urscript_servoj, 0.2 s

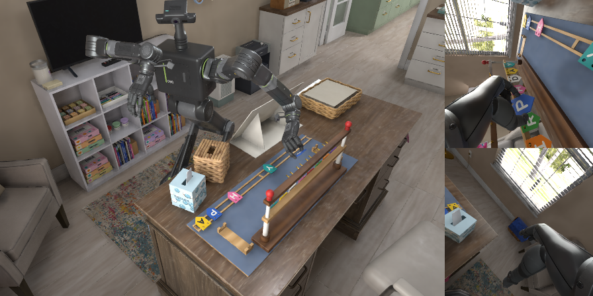R joints 120 7 -86 97 -99 94 -91, 429 76 1148, 0 0 -100, 100 0 0, 96, tips 15 -12 123, 21 106 124, 4 106 125, -13 107 122, -28 104 102. L joints 132 36 105 112 120 77 -16, 220 688 958, 21 66 -72, -95 30 0, 26, tips 15 -19 124, 15 -75 125, 7 -45 63, -10 -42 57, -22 -41 51. Torso joints 281. Base. Camera 1325 866 1838, -70 -35 -62, -43 90 -1
servoj([2.0934, 0.1208, -1.5074, 1.6881, -1.7326, 1.6341, -1.5869]) # right
rq_move(0) # right
set_thumb([0.015, -0.012, 0.123]) # right
set_index([0.021, 0.106, 0.124]) # right
set_middle([0.004, 0.106, 0.125]) # right
set_ring([-0.013, 0.107, 0.122]) # right
set_little([-0.028, 0.104, 0.102]) # right
servoj([2.3029, 0.6348, 1.8344, 1.9600, 2.1002, 1.3516, -0.2708]) # left
rq_move(186) # left
set_thumb([0.015, -0.019, 0.124]) # left
set_index([0.015, -0.075, 0.125]) # left
set_middle([0.007, -0.045, 0.063]) # left
set_ring([-0.010, -0.042, 0.057]) # left
set_little([-0.022, -0.041, 0.051]) # left
set_torso([0.281])
set_base([0.000, 0.000, 0.0000])

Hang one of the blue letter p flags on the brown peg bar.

servoj([2.0944, 0.1198, -1.5065, 1.6870, -1.7320, 1.6346, -1.5872]) # right
servoj([2.2925, 0.5656, 1.9244, 1.9685, 2.3207, 1.3344, -0.4349]) # left
rq_move(227) # left
set_thumb([0.015, -0.030, 0.122]) # left
set_index([0.016, -0.063, 0.123]) # left
set_ring([-0.010, -0.043, 0.056]) # left
set_little([-0.022, -0.042, 0.051]) # left
set_base([0.000, 0.000, -0.0002])
